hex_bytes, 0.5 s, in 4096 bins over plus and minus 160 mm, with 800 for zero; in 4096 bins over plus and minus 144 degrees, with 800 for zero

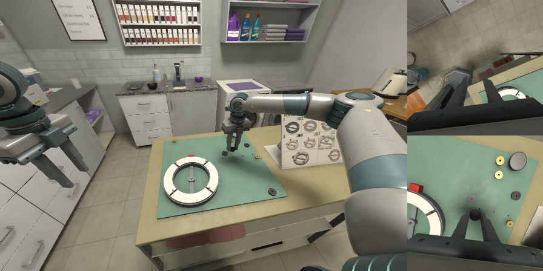R 155 490 546, 0 100 0, 97 0 25, 33. L -370 325 245, 0 100 0, 9 0 100, 44. Base. Camera 1416, 0 60 80, 100 0 0

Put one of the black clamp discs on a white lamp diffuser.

7072A5853800800800FFF80A801804800800800A86800800800
